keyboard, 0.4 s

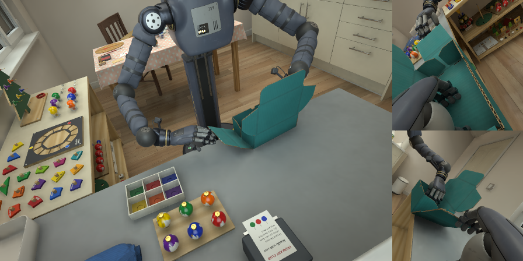R -69 586 600, 62 79 2, 79 -62 3, 66, tips 15 7 125, 21 87 126, 4 87 125, -12 87 121, -28 90 109. L 215 633 732, 0 100 -1, 87 1 50, 50, tips 15 -14 125, 21 -80 126, 4 -79 125, -13 -80 121, -28 -82 109. Base. Camera 1410, -12 65 75, 98 17 0

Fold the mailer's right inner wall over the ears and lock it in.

R> d57 r33 w29 q5 l4 L> x2 index -1 1 0
